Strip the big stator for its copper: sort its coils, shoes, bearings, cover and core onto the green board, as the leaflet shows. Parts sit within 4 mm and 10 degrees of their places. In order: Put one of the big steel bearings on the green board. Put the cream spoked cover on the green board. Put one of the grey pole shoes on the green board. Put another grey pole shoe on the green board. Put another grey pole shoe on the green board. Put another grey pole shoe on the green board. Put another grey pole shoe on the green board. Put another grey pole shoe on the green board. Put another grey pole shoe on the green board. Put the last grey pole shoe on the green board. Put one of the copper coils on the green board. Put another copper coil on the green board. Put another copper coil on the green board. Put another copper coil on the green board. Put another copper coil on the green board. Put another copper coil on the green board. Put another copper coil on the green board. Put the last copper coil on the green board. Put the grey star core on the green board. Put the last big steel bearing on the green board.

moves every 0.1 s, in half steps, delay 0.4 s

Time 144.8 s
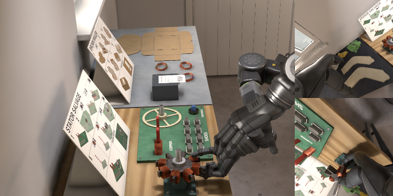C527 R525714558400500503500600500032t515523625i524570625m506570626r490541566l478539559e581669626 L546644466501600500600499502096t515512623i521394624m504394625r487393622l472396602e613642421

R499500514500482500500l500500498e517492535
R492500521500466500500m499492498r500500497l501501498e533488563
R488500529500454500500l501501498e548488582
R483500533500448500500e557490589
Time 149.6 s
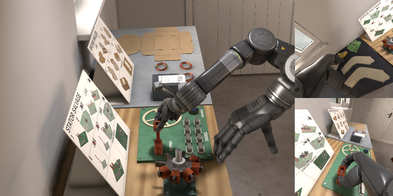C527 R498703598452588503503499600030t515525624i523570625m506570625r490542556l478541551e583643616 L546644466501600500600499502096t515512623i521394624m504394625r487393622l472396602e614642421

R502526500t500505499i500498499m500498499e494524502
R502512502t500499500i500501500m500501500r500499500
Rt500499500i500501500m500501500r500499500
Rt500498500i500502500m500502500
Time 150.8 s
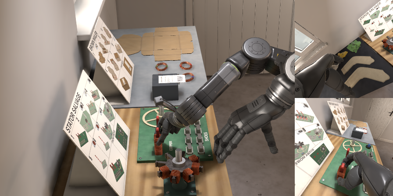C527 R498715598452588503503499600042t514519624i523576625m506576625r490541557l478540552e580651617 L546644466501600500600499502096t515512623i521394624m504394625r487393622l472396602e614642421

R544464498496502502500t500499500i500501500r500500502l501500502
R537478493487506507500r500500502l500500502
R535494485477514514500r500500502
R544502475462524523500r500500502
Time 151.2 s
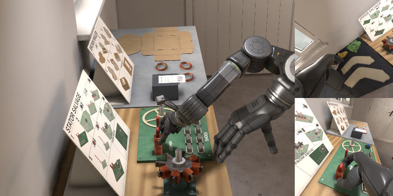C527 R500714598452588503503499600044t515517624i523576625m506576625r490540562l478539556e581650618 L546644466501600500600499502096t515512623i521394624m504394625r487393622l472396602e614642421

R559502467449530530500l500500501
R565504463443534536500
R565504459443534538500
R562508453441534537500e517518539
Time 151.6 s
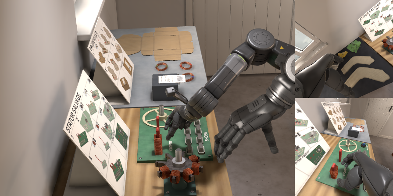C527 R507710596448585498507506600045t515517624i523577625m506576625r490540565l479539559e584646624 L546644466501600500600499502096t515512623i521394624m504394625r487393622l472396602e614642421

R560510451441534535500
R560512449441534535500
R558510448441534535500
R560510447441536537500
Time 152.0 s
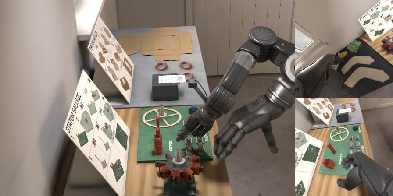C527 R517710589429568485521542588045t515517624i523577625m506576625r490540566l478539560e589648634 L546644466501600500600499502096t515512623i521394624m504394625r487393622l472396602e614642421

R554510446441536537500
R547512444441534537500
R531512438443532536500e471550466
R513512433449530532500e462550447
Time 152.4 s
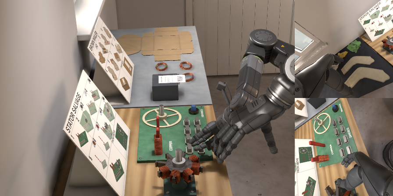C527 R528711579411542481524577559045t515517624i523577625m506576625r490540566l478539560e590653639 L546644466501600500600499502096t515512623i521394624m504394625r487393622l472396602e613643421

R499510436460524525500e465542439
R494510449475516516500
R494502469487508509500
hold
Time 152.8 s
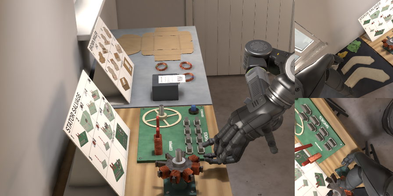C527 R536712570402516490513596526045t515517624i523577625m506576625r490540566l478539560e586662636 L546644466501600500600499502096t515512623i521394624m504394625r487393622l472396602e613642421

R502498498
hold
hold
R496498502498498500500
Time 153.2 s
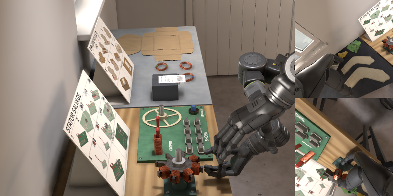C527 R535714558400500503500600501045t515517624i523577625m506576625r490540566l478539560e581669626 L546644466501600500600499502096t515512623i521394624m504394625r487393622l472396602e614642421

R490498503
R478498504500498500500
R467498505500498500500
R461498505
R464498503t500503500i500498500m500498500
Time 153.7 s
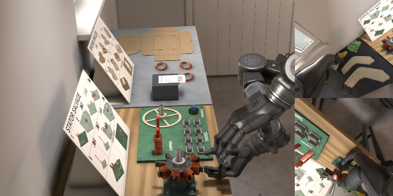C527 R535714558400500503500600500045t515517624i523577625m506576625r490540566l478539560e581669626 L546644466501600500600499502096t515512623i521394624m504394625r487393622l472396602e614642421

R472498502t500508500i500492500m500492500
R484498501t500505500i500495500m500495500
R494498502t501506499i500498500m500498499r500500499l501500499
Rt501512497i500496499m500496498r500500497l501500497
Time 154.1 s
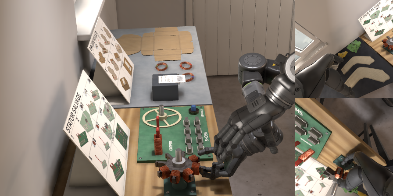C527 R529714558400500502500600500045t515517624i523577625m506576625r490540566l478539560e581669627 L546644466501600500600499502096t515512623i521394624m504394625r487393622l472396602e614642421

R502498502t502519495i499492498m500492497
Rm500492498r500500497l501500497
Rt501518496i499492499r500500497l501500497
R502498506500492500500e505492510
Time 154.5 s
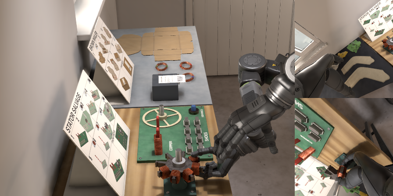C527 R525714558400500502500600500034t515522624i523571625m506571625r490540566l479539560e581669627 L546644466501600500600499502096t515512623i521394624m504394625r487393622l472396602e614642421

R497498512500482500500r500500497l500500498
R492498521500468500500m500493498r500500497l500500498
R488500529500456500500t502518495
R483500533500448500500e557490589
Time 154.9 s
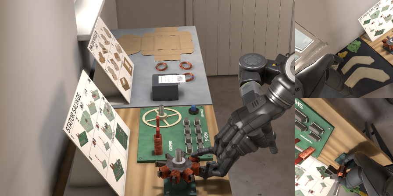C527 R525714558400500502500600500030t515525624i523570625m506569624r490540562l479539556e581669627 L546644466501600500600499502096t515512623i521394624m504394625r487393622l472396602e614642421

R479500530500444500500r500501498l500501499e560484581
R478500528500444500500e555478567
R476500526500444500500e546472550
R476500522500446500500r499501499l500501499e530458524
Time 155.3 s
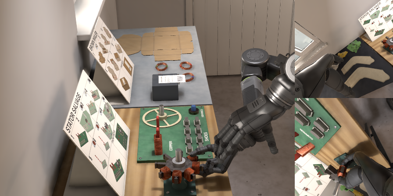C527 R524714560401500484500600500030t515525624i523569625m506569624r490540559l479539553e586668637 L546644466501600500600499502096t515512623i521394624m504394625r487393622l472396602e613642421

R476500518500452500500e514442501
R480498520500466502500e507444493
R490498521r500502499l500501499e506470498
R502498528e515494513
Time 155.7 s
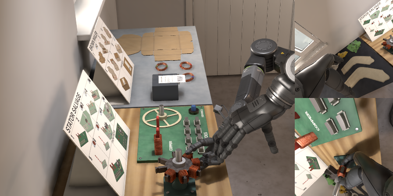C527 R520714564414500450501600500030t515524624i523569625m506569624r491541557l479540552e596664650 L546644466501600500600499502096t515512623i521394624m504394625r487393622l472396602e613642421

R511498535e522508524
R515496543e528510528
R513498543e530508528
R511496535e524510522
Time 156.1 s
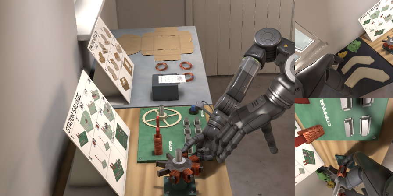C527 R517714566428500431500600499030t515524624i523569625m506569624r490542556l478541551e599655650 L546644466501600500600499502096t515512623i521394624m504394625r487393622l472396602e614642421

R508496525502498500500e517508515
R502492520510498499500e509496507
R492482521524496498500e502486498
R484470525541494495500e493474487
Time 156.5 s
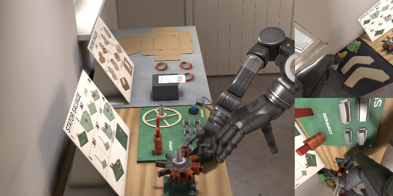C527 R519714574428500431500600500030t515525624i523569625m506569624r490543556l478542551e604657656 L546644466501600500600499502096t515512623i521394624m504394625r487393622l472396602e613642421

R478464524557492491500e478462472
R470456522567492489500e464442449
R465452517573492490500e453432430
R465454517573492490500e450432418
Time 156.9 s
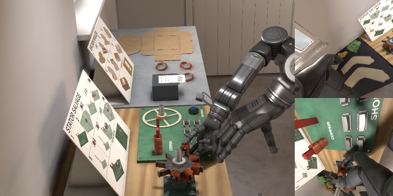C527 R519713579429505430501600506030t515525624i523570625m506570624r490543556l478542551e607657658 L546644466501600500600499502096t515512623i521394624m504394625r487393622l472396602e613642421

R465456517573492490500e453444416
R464456519573492490500e451458412
R465460517573492490500
R464468519573492490500
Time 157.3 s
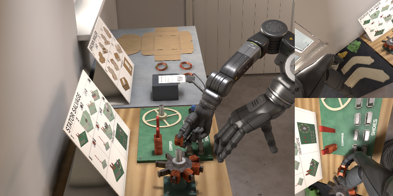C527 R514707583434537435505589546030t515525624i523570625m506570625r490543556l478542551e602647650 L546644466501600500600499502096t515512623i521394624m504394625r487393622l472396602e614642421

R466476523575492490500e453494408
R468488529571492490500e456516424
R467500535563492491500e459530439
R469504536549494494500e474522454
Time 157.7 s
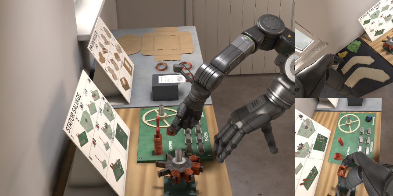C527 R508701587442569456507558581030t515525624i523570625m506570625r490543556l478542551e594638635 L546644466501600500600499502096t515512623i521394624m504394625r487393622l472396602e613642421

R476506530532496497500e480520468
R484500521516498501500
hold
hold
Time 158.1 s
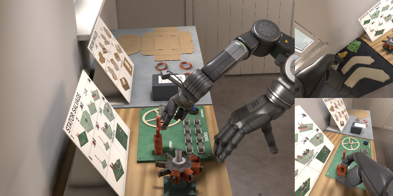C527 R502699594449585489504515599030t515525624i523570625m506570625r490543556l478542551e586639620 L546644466501600500600499502096t515512623i521394624m504394625r487393622l472396602e614642421

hold
hold
R502502500502502500500
R502506500504504500500e491514493
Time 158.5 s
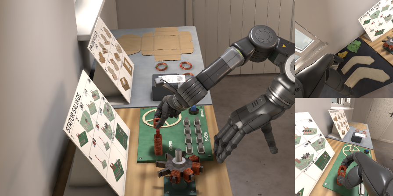C527 R498700598451587501502500600030t515525624i523570625m506570625r490543556l478542551e584641617 L546644466501600500600499502096t515512623i521394624m504394625r487393622l472396602e614642421

R502512500e492520497
R502514500e492522501
R502520502e492524503
R502520502e494518502
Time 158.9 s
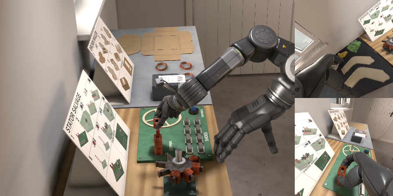C527 R498701598450587502503499600030t515525624i523570625m506570625r490543556l478542551e584641617 L546644466501600500600499502096t515512623i521394624m504394625r487393622l472396602e614642421

R502530502
R502534500t502513497i499494498m500494498
R502526500t501504499i500498499m500498499
R502514502t500499500i500501500m500501500
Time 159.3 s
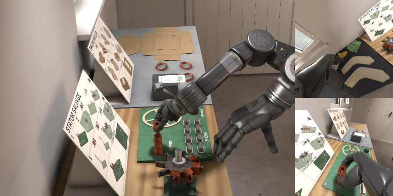C527 R498704598450587503504498600030t515525624i523570625m506570625r490543556l478542551e582644617 L546644466501600500600499502096t515512623i521394624m504394625r487393622l472396602e614642421

R502504502i500501500m500501500
Rt500498500i500502500m500502500
Rt500498500i500502500m500503500
Rt500495500i500504500m500504500r500499501l500499501
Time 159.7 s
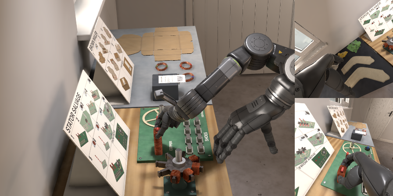C527 R498710598450587503504498600031t515524624i524571625m506570624r490543556l478542551e581648617 L545644466501600500600499502096t515512623i521394624m504394625r487393622l472396602e613642421

Ri500504500r500499502
Rm500502500r500498506l500499504
R508494501r500499504l501499504
R514488501r500497504l501499506
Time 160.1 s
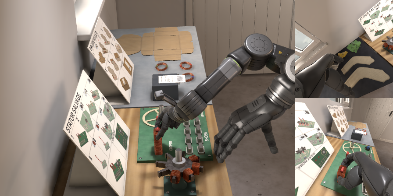C527 R498710598450587503504498600036t515522624i524573625m506573625r490543556l478542551e581648617 L546644466501600500600499502096t515512623i521394624m504394625r487393622l472396602e614642421

R526478500r500499505
R540466499l500499504
R544466498496502502500t500499500m500501500l500500502
R537478493489506507500
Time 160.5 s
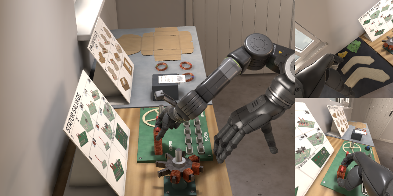C527 R498710598450587503504498600043t515518624i524576625m506575625r490541561l478540555e581648617 L546644466501600500600499502096t515512623i521394624m504394625r487393622l472396602e614642421

R537494487477514514500r500500501
R546502476462522523500
R557504468449528530500
R565506461443532534500
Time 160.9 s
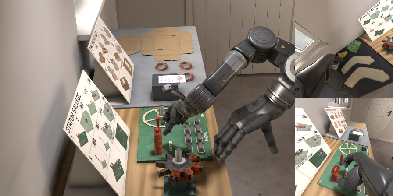C527 R504705598450586503504499600043t515518624i524576625m506576625r490540565l478539559e584643621 L546644466501600500600499502096t515512623i521394624m504394625r487393622l472396602e614642421

R566512457441534535500
R562518453441534535500e515520539
R560522451441534537500e511524533
R558522450441534535500e506528527
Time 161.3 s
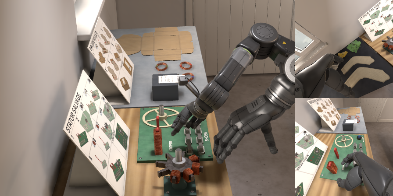C527 R513705592435576490517527595044t515517624i524576625m506576625r490540566l478539559e588643628 L546644466501600500600499502096t515512623i521394624m504394625r487393622l472396602e613642421

R558522448441534535500
R558524448439534535500
R554522446441534537500
R549522444441534537500
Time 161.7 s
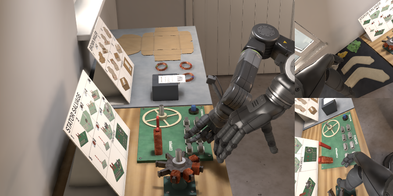C527 R523707584419555482524561576044t515517624i524576625m506576625r490540566l478539559e591646636 L546644466501600500600499502096t515512623i521394624m504394625r487393622l472396602e614642421

R533520438443532536500
R514516431447530532500e460554445
R499512436460524525500
R494508447475514516500
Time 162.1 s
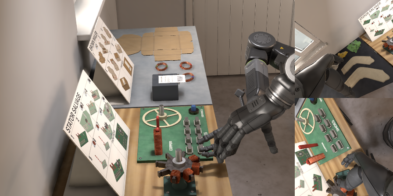C527 R534711573404523487517592536044t515517624i524576625m506576625r490540566l478539559e590654638 L546644466501600500600499502096t515512623i521394624m504394625r487393622l472396602e613642421

R496504470487506509500
R499500488494502504500
hold
hold
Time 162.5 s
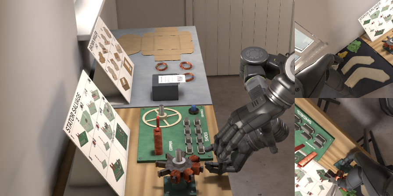C527 R536713561400502502502600504044t515517624i524576625m506576625r490540566l478539559e583664629 L546644466501600500600499502096t515512623i521394624m504394625r487393622l472396602e613642421

hold
R496498502
R490498503500498500500
R478498504
R467496505500498500500
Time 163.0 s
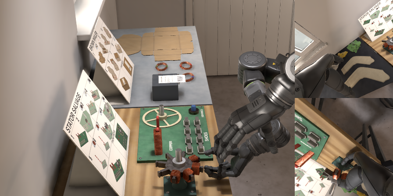C527 R536714558400500503500600500044t515517624i524576625m506576625r490540566l478539559e581667626 L546644466501600500600499502096t515512623i521394624m504394625r487393622l472396602e613642421

R461496505500498500500
R462498503t500502500i500498500m500498500e500494498
R472498502t500508500i500492500m500493500
R484498501t500505501i500495501m500495501
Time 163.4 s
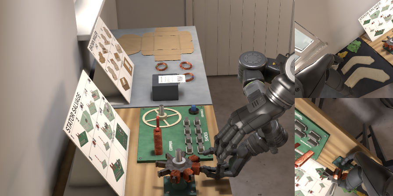C527 R534714558400500503500600500044t515517624i524576625m506576625r490540566l478539559e581667626 L546644466501600500600499502096t515512623i521394624m504394625r487393622l472396602e613642421

Rt500505500i500498500m500499500r500500499
R500498502t501511498i499496499m500496499r500500497l501500498
Rt501519495i499492497m500493497
Ri499492498r500500497l501500497
